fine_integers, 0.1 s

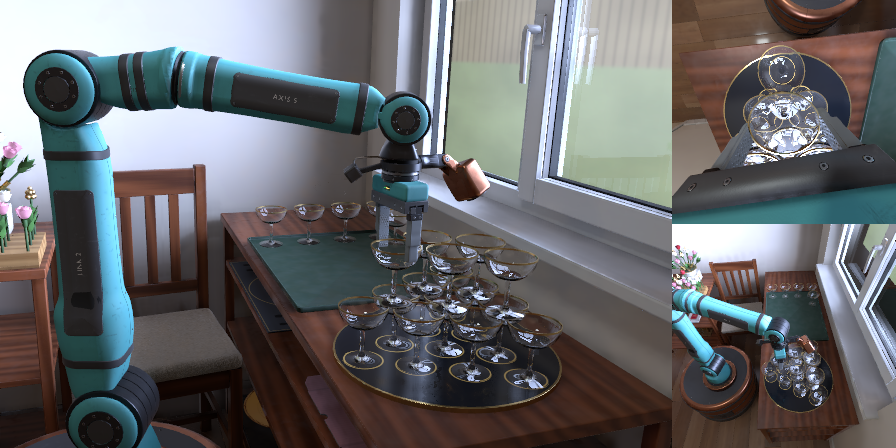R 555 134 977, 0 0 -100, -67 74 0, 86. Base. Camera 743 -934 1295, -26 93 -25, 96 28 3
55517,13444,97707,11318,-29289,16,8631,0,0,0

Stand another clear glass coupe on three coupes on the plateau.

55522,13422,97405,11342,-29352,-23,10133,-2,0,2
